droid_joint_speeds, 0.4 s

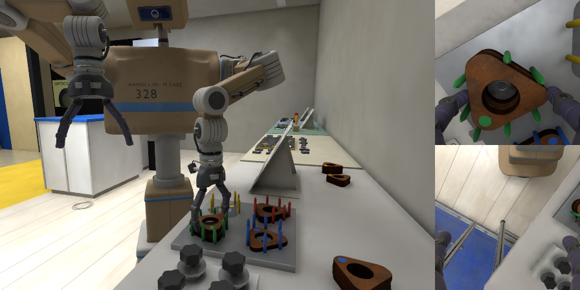R joints 115 19 -101 102 -82 22 82, 375 -165 267, 0 0 -100, 0 100 0, 126, tips 0 -74 146, 0 74 147. L joints 87 4 -114 80 -66 1 113, 386 104 51, -1 0 -100, -58 81 1, 87, tips 0 53 147, 0 -51 147. Torso joints 615. Base. Camera 984 -7 352, -96 21 -17, 21 98 0

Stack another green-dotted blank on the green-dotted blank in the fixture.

[0.00, 0.00, 0.00, 0.00, 0.00, 0.00, 0.00, 0.00, 0.000, 0.000, 0.000, 0.000, 0.000, 0.000, -0.06, -0.02, -0.03, -0.07, 0.04, -0.03, -0.04, 0.28, 0.000, 0.058, 0.001, 0.000, -0.082, 0.008, 0.000, 0.000, 0.000, 0.000]
